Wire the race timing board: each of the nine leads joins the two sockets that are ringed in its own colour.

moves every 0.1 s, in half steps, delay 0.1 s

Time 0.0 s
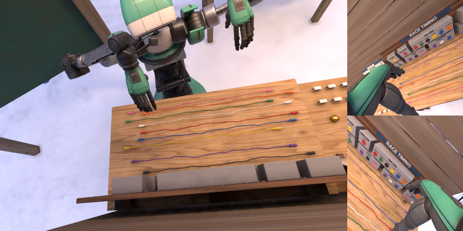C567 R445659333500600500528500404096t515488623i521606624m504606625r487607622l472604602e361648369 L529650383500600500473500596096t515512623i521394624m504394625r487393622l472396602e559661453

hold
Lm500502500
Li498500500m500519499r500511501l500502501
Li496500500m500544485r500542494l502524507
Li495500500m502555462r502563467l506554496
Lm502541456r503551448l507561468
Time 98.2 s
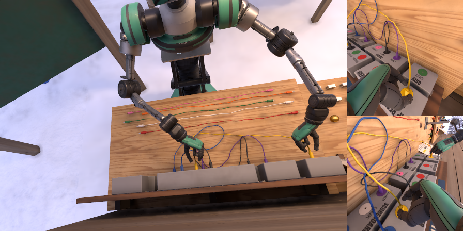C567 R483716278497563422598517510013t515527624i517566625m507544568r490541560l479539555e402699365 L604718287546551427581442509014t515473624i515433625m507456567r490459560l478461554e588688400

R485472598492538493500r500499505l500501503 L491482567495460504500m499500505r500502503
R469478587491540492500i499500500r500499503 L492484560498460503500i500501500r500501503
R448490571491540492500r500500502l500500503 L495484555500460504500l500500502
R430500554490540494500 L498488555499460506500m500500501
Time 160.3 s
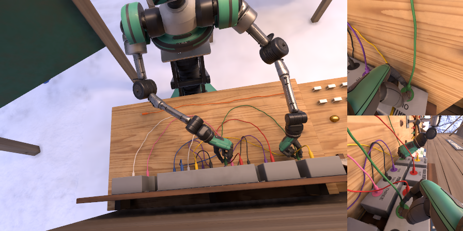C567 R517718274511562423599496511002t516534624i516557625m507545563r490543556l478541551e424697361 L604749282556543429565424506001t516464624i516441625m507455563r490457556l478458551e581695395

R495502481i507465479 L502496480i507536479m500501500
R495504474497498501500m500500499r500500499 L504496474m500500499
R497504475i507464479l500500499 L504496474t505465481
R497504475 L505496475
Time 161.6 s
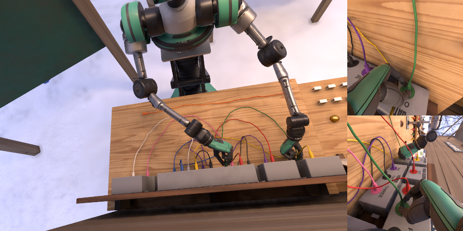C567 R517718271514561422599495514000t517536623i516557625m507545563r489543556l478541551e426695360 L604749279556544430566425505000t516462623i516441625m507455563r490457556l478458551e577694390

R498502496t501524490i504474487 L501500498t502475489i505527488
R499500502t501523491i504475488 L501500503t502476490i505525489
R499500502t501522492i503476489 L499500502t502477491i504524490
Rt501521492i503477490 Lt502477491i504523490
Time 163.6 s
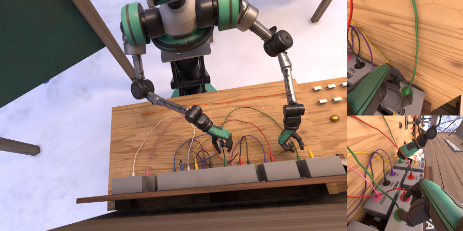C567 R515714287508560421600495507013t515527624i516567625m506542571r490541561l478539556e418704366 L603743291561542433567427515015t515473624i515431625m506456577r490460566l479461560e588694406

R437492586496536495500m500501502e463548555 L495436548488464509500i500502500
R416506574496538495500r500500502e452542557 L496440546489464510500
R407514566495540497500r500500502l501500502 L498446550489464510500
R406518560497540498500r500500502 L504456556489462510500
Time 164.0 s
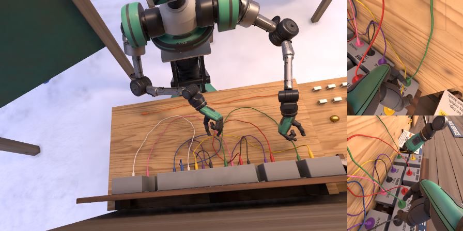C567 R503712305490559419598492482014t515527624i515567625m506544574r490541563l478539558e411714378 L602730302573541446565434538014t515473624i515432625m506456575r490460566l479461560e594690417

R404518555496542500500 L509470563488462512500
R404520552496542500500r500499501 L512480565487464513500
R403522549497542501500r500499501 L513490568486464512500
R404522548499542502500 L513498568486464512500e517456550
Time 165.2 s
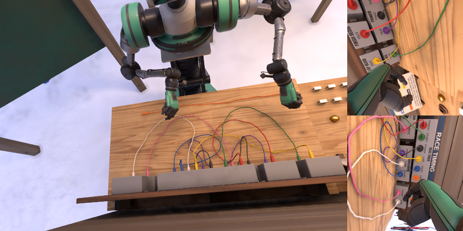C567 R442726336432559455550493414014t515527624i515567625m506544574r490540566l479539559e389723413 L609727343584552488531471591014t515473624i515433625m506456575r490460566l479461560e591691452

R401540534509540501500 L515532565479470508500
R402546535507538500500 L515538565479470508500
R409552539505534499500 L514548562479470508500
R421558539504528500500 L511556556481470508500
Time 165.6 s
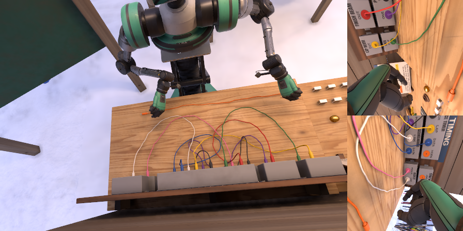C567 R422734344424561479525497403014t515527624i515567625m506544574r490540566l479539559e382719422 L612734358582557497512488599014t515473624i515433625m506456575r490460566l479461560e578700466

R437560535503520502500 L509560543486474508500
R455558524502514501500 L507556532490480506500
R472548516 L506546522493490503500
R482534510 L504532516
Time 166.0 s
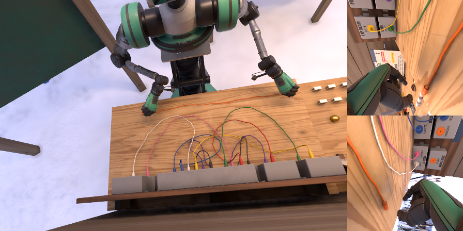C567 R408746351422562492509499400014t515527624i515567625m506544574r490540566l479539559e376715430 L615745368579561506494499600014t515473624i515433625m506456575r490460566l479461560e564707472

R491516507 L503516511
R496506502 L501504503
hold
hold
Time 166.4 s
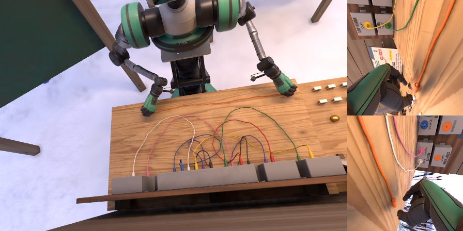C567 R406750353421562493508499400014t515527624i515567625m506544574r490540566l479539559e374713432 L615750370579562506493500600014t515473624i515433625m506456575r490460566l479461560e561708473

hold
hold
L500498500
hold
L500498500
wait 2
R500508500t500501500i500499500 L501508503i500501500
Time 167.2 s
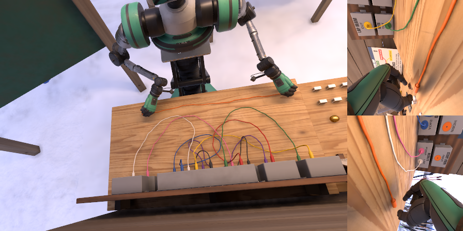C567 R406750353422562493508500400014t515527624i515567625m506544574r490540566l479539559e374713432 L615749370579562506493500600014t515473624i515433625m506456575r490460566l479461560e561708473

R500518500500498500500t500502500i500498500 L501518503
R499524502t500508498i501492498m500500499r500500499l500500499 L501524503t501494499i501507499m500500498r500500499l500500499
R499522502t500502500i500498500m500499500r501500500l500500501 L501524503t500500501i500501500m500500499r499500500l500501500
R499520502t501507498i501493498m500500499r500500499l500500499 L499520502t501495499i501506498r500500499l500500499
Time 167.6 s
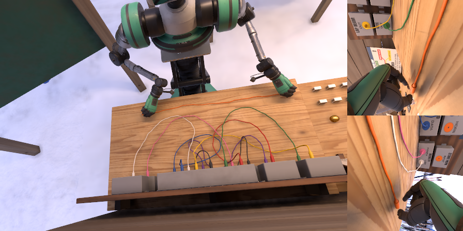C567 R406753353422561492509499400010t515529624i515564625m506544574r490540566l479539559e374713433 L616752371579562506493500600012t515472624i515434625m506456574r490460566l479461560e560709473

R500516500t500499500i500501500m500500501r500500501l500500501 L500516500t500501501i500500501m500500501r500500501l500500501
R500510500t500505499i500495499m500500499r500500499l500500499 L500510500t500496500i500502500
R500504500t499500501i499500501m500500501r500500501l500500501 L500506500
Lt500496500i500504500
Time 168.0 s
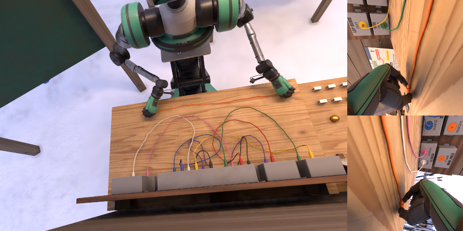C567 R406757353422562492509500400004t515533623i516561624m506543574r490540566l478539559e375714433 L616756371579561506493500600008t515470624i516437625m506456574r490460566l478461560e559710472

Rl501500500 Lt501496500
Rt501507498i501493498m500500498r500500498l501500498 Lt501496500
Rt502516495i503485495m500500497r500500497 Lt501496500i501506500
Ri503485495m500500497r500500497l501500497 Lt501500500i501506500
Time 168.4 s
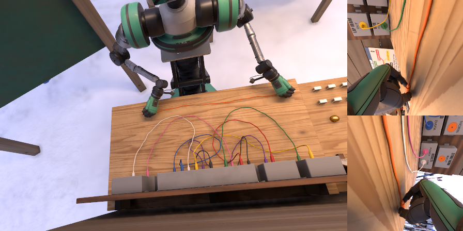C567 R406757353422562492509499400003t515534624i516560625m506543574r490540566l479539559e375714433 L615756371579561506493500600004t514466624i515439626m506456574r490460566l478461560e559710472

R500498500m500500497r500500497 L502500501t501495498i501507498r500500499l501500499
R500488500m500500497r500500497l501500497e493496491 L501492503t501488496i502512495m500500497r500500497l501500497
R503476499m500500497r500500497 L501480503t502481494i503516493
R505464499m500500497r500500497l500500498 L497464501t501487496i502510496m500500497r500500497l501500497
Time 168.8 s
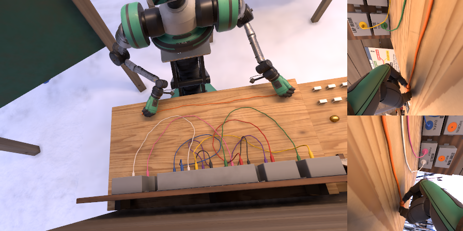C567 R406756353422562492509500400001t515535624i517559625m506544570r490540562l479539556e374713433 L615755371579562506493500600002t515466624i516442626m506456574r490460565l479461559e559710473

R508460498503500499500t502514495m500500497r500500497l500500498 L494458499t501492498i501506498m500500497r500500497l501500497
R511460502 L489458498t501493498m500500497r500500497
R512464503500500500500m500500497r500501498l500501498 L488464500m500500497r500500497l500500498
R508478502 L490478501m500500497r500500497l500500498
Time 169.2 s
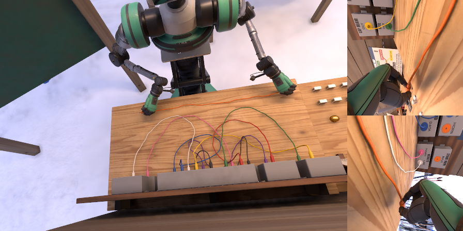C567 R407749353422562493509500400001t515535623i517559625m506544566r491540559l479539553e374713431 L615749371579562506493500600002t515465624i516441625m506456570r490460562l479461556e561708474

hold
Rm500501498r499501499l500501499 Lm500500497r500499498l500499498
hold
hold
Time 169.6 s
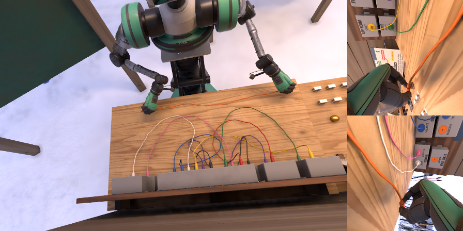C567 R408746353422562493510500400001t515536623i517559625m506544564r491541557l479540552e375714431 L613745371579562506493500600002t515465624i516441625m506456567r490460559l479461553e561707474

R502488489501494503500r500502499l500501499 L481486489500506500500m500500498r499499499l500499499e513492498
R504474477504488505500 L460470474499512502500
R506464462506482506500 L440456460498518503500
R509462454508480507500 L429452451498520503500r500498499
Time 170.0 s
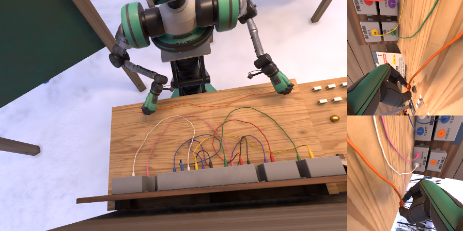C567 R409742350421560489515502401001t515536623i517559625m506545563r490543556l478542551e374714429 L608741367578562501498500600002t515465624i516441625m506456564r490459557l478459552e563706474

R507460449507478509500 L423452438498522503500
R507460446507476509500 L422458432498524503500
R503462448507474509500 L419466428495526504500i501508497
R499464451508474507500 L415472431495526504500i501507498
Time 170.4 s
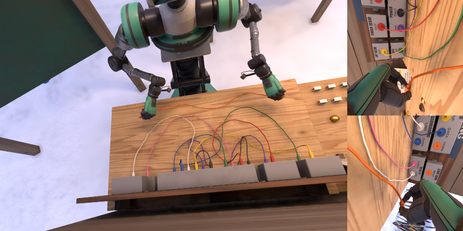C567 R410735340420557481528508404001t515536623i517559625m506545563r490543556l478542551e373714422 L594733356576564490512502599002t515465624i516441625m506456564r490457556l478459552e568708467

R496470456509474508500t503514495 L411478435497526505500t501491497i501509497e527514439
R494472459508474510500 L408480440497526505500t501489497i502511497m500499499e523514439
R494478464507474509500 L405484445497526505500t501488496i502513496e512516442
R492480467507474509500 L401484450495528504500t501486495i502514495l500499499e503518444
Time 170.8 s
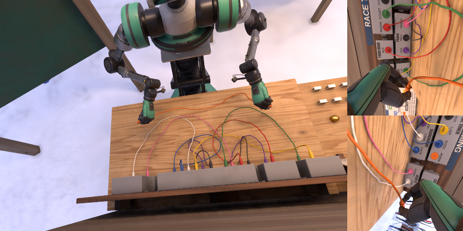C567 R409728329421553468547516413001t516536623i517559625m506545563r490543556l478542551e370710416 L573728340570566473531505595002t515465624i516441625m507455563r490457556l478459552e573711455

R490482471508474510500 L397484457495528504500t502485494i503516494e497518447
R490484473508474510500 L393486464495528504500t502484494
R492484474508474507500 L392486470496530507500r500500499
R492486474508474507500t503512496i501487495 L392488475496532507500
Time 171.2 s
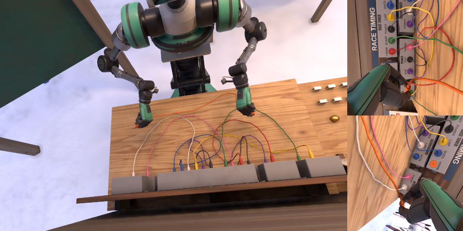C567 R408724323425550456560524424001t516536623i517559625m506545563r490543556l478542551e364703413 L551726331562566459549508587002t514464624i517441626m507455563r490457556l478458551e573715444

R495486474508474510500t502510497i500489496 L390488481496532507500
R494486471508474510500t502512496i501488495 L389488483494532506500
R495488469508474510500t502511497i502489496 L391490484494534506500
R494488466508474507500t501513496i502488496 L392490482496534507500
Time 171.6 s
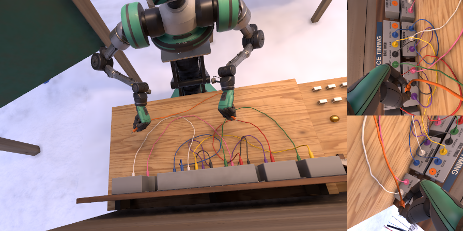C567 R407721317431548446571533438001t517535624i516559625m507545562r490543556l478542551e359696410 L528724327549567444566513574001t514464624i517441626m507455563r490457556l478458551e569719435

R495488462508474507500t500514495i502486495 L392490478497534505500
R494488459508474510500 L393490469495532504500
R495492457508474510500t500515495 L394490463494532506500t504484495
R495492457508474510500 L397490457496532507500
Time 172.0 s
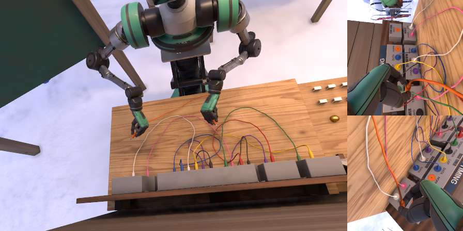C567 R406719308439547436579541454001t517536624i516559625m507545562r490543556l478542550e356690407 L506722321533567433581517557001t514464624i517441626m507455563r490457556l478458551e564721424

R496492456509474508500 L398490456496530507500
R497492454509474508500 L399490454497530505500
R496492451508474507500 L400492452497530505500
R496494451507474509500 L401492450496528507500
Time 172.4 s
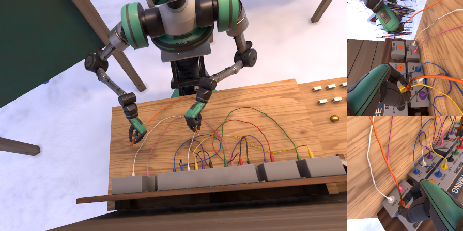C567 R406717299449548429583548472001t517536624i516559625m507545562r490543556l478542550e357688402 L484720312516566427590521538001t515464624i517441626m507455563r490457556l478458551e556722410

R497494450508474510500 L402492449496528507500
R499498448508474510500t499512496i502487496 L402492446497526505500
R500502446508474510500t499513495i503486495 L405494441497526505500
R501506444507474509500t499514495i503484494 L412496436497524505500
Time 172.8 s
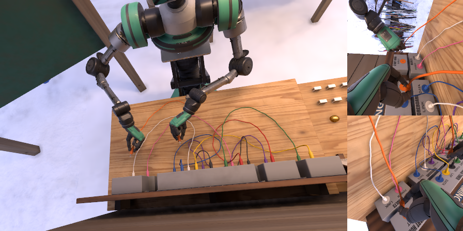C567 R406717288459549423584554490001t517536624i516559625m507545562r490543556l478542551e360688395 L463719301500565424595524520001t515464624i517441626m507455563r490457556l478458551e547718395

R502506443508476507500t499509497i502489496 L438502421497520505500
R503506444508480507500t499507498i501491497 L466506410498514503500
R505502449504488505500t499505499i500494498 L492506409
R505500456t499507498i500493498 L503504420
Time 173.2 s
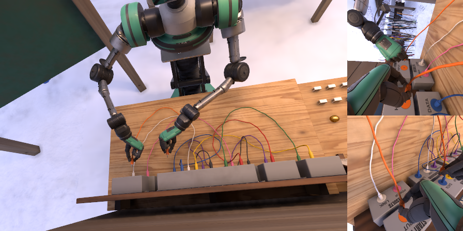C567 R406718276469551420581558506002t516535624i516559625m507545562r490543556l478542550e366690385 L451720284489563423596526508001t515464624i517441626m507455563r490457556l478458551e539708380

R503498467t500506498i501494498 L507500437
R502498478i501494498m500500501l500500501 L507498453
R500498488 L504498474
R500498496 Lt504489497i501511496
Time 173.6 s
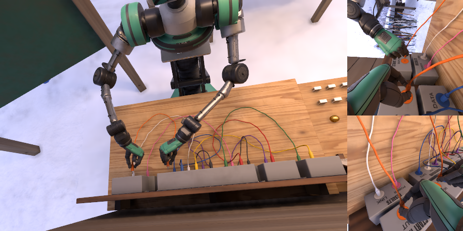C567 R407718269470551420581559507002t515535624i516559625m507545563r490543556l478542551e371691380 L452720272488563424596527507001t515464624i517441626m507455563r490457556l478458551e535700372

Lt503494498i499507498
hold
Lr500500501l500500501
Li501507498m500500501
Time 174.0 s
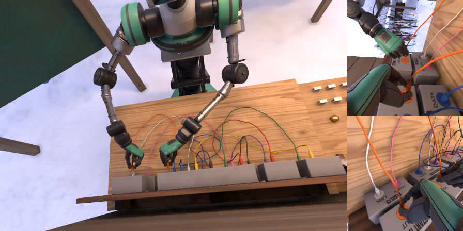C567 R407718269470551419581559507002t515535624i516559625m507545563r490543556l478542551e371691379 L452720272488563423596527507003t517465624i516441626m507455563r490457556l478458551e535699372

hold
R500500500 L501500498500502500500
R500500493504502500500 L500500493502510501500
R500500488506504501500 L501498487502516501500t499493498l501501500
R501498487 L504498486
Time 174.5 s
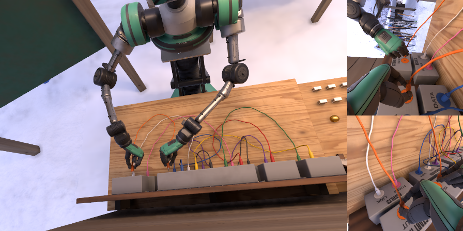C567 R407718269469552420581559507002t515535624i516559625m507545563r490543556l478542551e372691378 L452720271486563424596527505003t517465624i516441626m507455563r490457557l478458551e535698371

R501500491502502501500 L502498489
R501498494 L499498495
R500498496 L500498496
R500498496 L501498494
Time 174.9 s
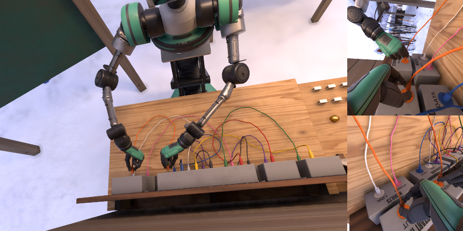C567 R407719267468553422580559507002t515535624i516559625m507545563r490543556l478542551e374690376 L452720269482564425596527500003t516465624i516441626m507455563r490457557l478459551e534695369

R501500494 L501498494
R501500491 L500498493
R500498493 L501498494
R500498496 L500498496
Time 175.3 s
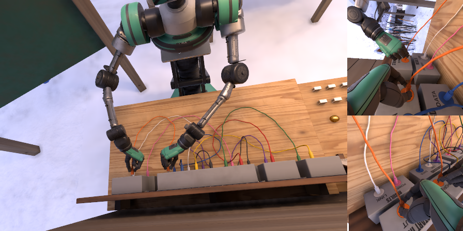C567 R407719265468553422580559507002t515535624i516559625m507545563r490543556l478542551e375690375 L452720268482564425596527500003t516465624i516441626m507455563r490457557l478459551e533694368

Rt500508498i501492498
Rt500510497i501491497 Lt499491498i502509497
Rt500512496i502489496 Lt498493498i501507497
Rt500513495i502487495 Lt498491497i501509497
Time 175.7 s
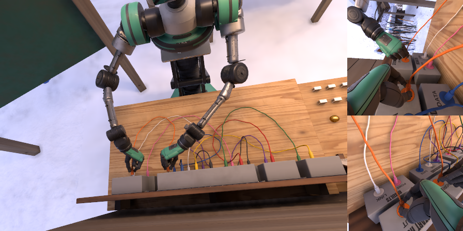C567 R407718265468553422580559507002t515535624i516559625m507545563r490543556l478542551e375690375 L452720267482564425596527500002t517465624i516441626m507455563r490457557l478459551e533694368

Rt500514495i502486495m500500499 Lt498489496i501510496m500500499r500500499
Rt501515495i503485495 Lt499489496i502511496l500499500
Lt499487496i502513496
Lt499486495i502514495
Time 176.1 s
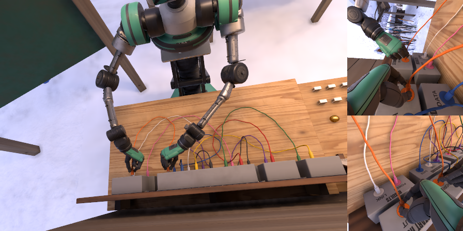C567 R408718265468553422580559507001t515536624i516559625m507545563r490543556l478542551e375690375 L452720267482564425596527500002t516465624i516441625m507455563r490457556l478459551e533694368

Lt500484494i503516494
hold
R500500496500502500500t502524490i503476489m500500501 L500502496498500499500t501475489i505525488m500500501
R503498490503506499500t504534483i505467481 L500502493494496499500t502470486i506530485
